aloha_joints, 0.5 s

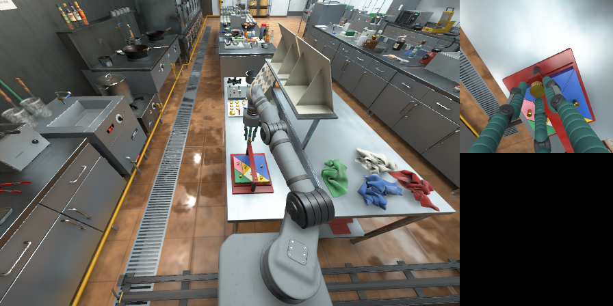R joints 29 -40 72 17 -36 111 138, 704 26 980, 0 0 -100, 31 -95 0, 34. Torso joints 805. Base. Camera 18 166 1637, 66 -2 -75, -3 -100 0
[0.507, -0.705, 1.260, 0.294, -0.628, 1.934, 2.402, 0.27, 0.805, 0.000, 0.000, 0.000]

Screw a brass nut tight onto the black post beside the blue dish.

[0.466, -0.655, 1.175, 0.492, -0.556, 1.782, 1.376, 0.27, 0.804, 0.000, 0.000, 0.000]
